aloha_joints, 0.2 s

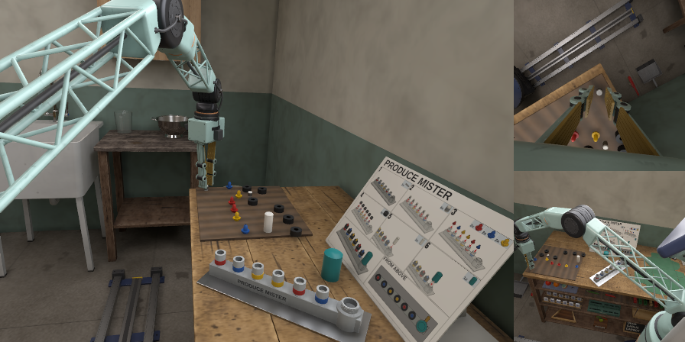R joints -34 63 56 0 61 -71, 884 580 909, 0 0 -100, 96 27 0, 30. Torso joints 148. Base. Camera 114 -346 1374, 71 62 -33, 67 -74 6
[-0.597, 1.094, 0.980, -0.002, 1.065, -1.244, 0.17, 0.148, 0.000, 0.000, 0.000]

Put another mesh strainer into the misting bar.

[-0.597, 1.094, 0.980, -0.002, 1.064, -1.243, 0.07, 0.148, 0.000, 0.000, 0.000]
